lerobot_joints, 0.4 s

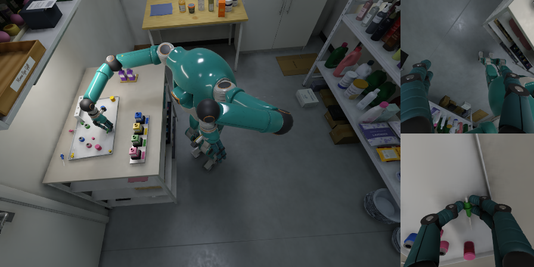R joints 86 58 -78 71 94 -78 -97, 577 -294 872, 0 2 -100, -61 79 2, 10, tips 0 -15 146, 12 12 147, -12 13 148. L joints 108 108 -59 113 -58 114 -51, 308 388 1193, 0 0 -100, 0 -100 0, 126, tips 0 75 145, 12 -74 147, -12 -74 147. Torso joints 465. Base. Camera 551 645 1874, -32 -41 -85, -73 68 -5
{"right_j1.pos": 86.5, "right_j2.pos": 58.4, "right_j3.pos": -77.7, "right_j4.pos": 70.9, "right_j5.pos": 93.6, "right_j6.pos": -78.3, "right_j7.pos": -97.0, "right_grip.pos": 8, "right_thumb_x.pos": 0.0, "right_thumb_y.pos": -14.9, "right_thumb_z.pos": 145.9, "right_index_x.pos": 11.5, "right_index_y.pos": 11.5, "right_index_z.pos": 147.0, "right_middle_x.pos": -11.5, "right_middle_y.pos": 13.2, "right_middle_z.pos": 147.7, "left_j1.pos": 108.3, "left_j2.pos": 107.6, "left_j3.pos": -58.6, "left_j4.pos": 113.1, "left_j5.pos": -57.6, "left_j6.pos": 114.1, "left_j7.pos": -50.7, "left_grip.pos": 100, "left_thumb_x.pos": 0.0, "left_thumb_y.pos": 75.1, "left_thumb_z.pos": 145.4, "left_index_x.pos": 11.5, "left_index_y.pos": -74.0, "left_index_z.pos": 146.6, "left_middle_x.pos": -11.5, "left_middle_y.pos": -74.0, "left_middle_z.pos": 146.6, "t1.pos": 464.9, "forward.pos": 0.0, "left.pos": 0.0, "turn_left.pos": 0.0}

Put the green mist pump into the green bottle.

{"right_j1.pos": 86.4, "right_j2.pos": 58.4, "right_j3.pos": -77.7, "right_j4.pos": 70.8, "right_j5.pos": 93.7, "right_j6.pos": -78.3, "right_j7.pos": -97.0, "right_grip.pos": 0, "right_thumb_x.pos": 0.0, "right_thumb_y.pos": -8.7, "right_thumb_z.pos": 143.5, "right_index_x.pos": 11.5, "right_index_y.pos": 6.5, "right_index_z.pos": 145.3, "right_middle_x.pos": -11.5, "right_middle_y.pos": 7.0, "right_middle_z.pos": 145.3, "left_j1.pos": 108.3, "left_j2.pos": 107.6, "left_j3.pos": -58.6, "left_j4.pos": 113.1, "left_j5.pos": -57.6, "left_j6.pos": 114.1, "left_j7.pos": -50.7, "left_grip.pos": 100, "left_thumb_x.pos": 0.0, "left_thumb_y.pos": 75.1, "left_thumb_z.pos": 145.4, "left_index_x.pos": 11.5, "left_index_y.pos": -74.0, "left_index_z.pos": 146.6, "left_middle_x.pos": -11.5, "left_middle_y.pos": -74.0, "left_middle_z.pos": 146.6, "t1.pos": 464.8, "forward.pos": -0.1, "left.pos": 0.0, "turn_left.pos": 0.0}
